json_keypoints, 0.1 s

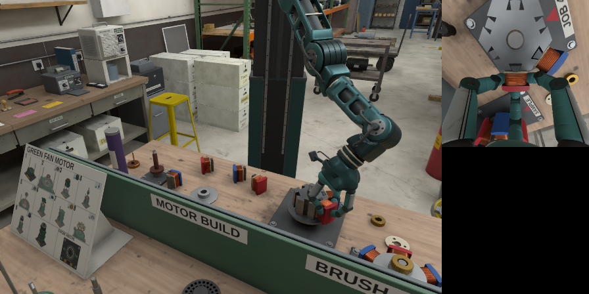R 511 156 859, -4 -3 -100, -16 99 -2, 24, tips 0 -26 151, 24 14 151, -7 4 151. Base. Camera 1159 -12 1383, -87 -17 -47, -17 98 -3
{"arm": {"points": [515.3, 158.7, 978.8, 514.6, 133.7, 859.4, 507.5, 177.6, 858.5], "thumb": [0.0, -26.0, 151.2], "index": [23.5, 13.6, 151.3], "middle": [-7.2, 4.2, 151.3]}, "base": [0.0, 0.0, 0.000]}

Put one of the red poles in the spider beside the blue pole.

{"arm": {"points": [515.1, 158.9, 973.9, 513.0, 140.7, 854.3, 508.2, 170.3, 853.7], "thumb": [-0.5, -0.5, 137.7], "index": [-12.0, -2.4, 127.8], "middle": [25.3, -13.8, 121.8]}, "base": [0.1, 0.0, 0.000]}
